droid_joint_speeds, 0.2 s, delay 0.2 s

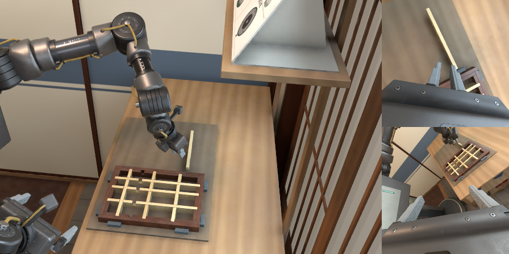R joints 94 38 -73 102 -59 39 -84, 481 -71 1113, -23 78 -59, 93 -1 -38, 110. L joints 107 43 -128 101 -76 -13 37, 533 464 873, 15 40 -90, 94 -33 1, 22. Torso joints 687. Base. Camera 953 -467 1804, -29 72 -63, 92 40 3

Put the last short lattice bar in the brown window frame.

[0.00, 0.01, 0.01, 0.01, 0.00, 0.01, 0.00, 0.00, -0.11, -0.16, -0.20, -0.85, -0.01, 0.52, 0.34, 0.80, -0.002, 0.000, 0.000, 0.00]
